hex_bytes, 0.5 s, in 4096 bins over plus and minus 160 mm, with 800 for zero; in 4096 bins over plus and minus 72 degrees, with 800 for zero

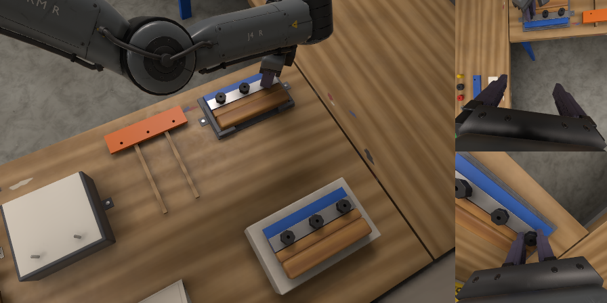R 137 643 462, 0 100 0, 22 0 97, 25. L -23 445 711, 29 91 -29, -94 21 -27, 94. Base. Camera 1552, 5 93 37, 100 -5 0

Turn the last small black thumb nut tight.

7FE8018078008038F6A0E800800800800800800000800800800
